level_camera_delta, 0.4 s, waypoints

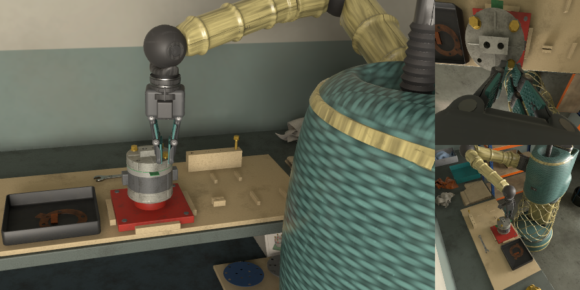R -99 461 1056, 0 100 0, 100 0 7, 12. Base. Camera 642, 1 38 92, 100 -3 0

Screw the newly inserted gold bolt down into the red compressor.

R502500500500491500511 B500500500
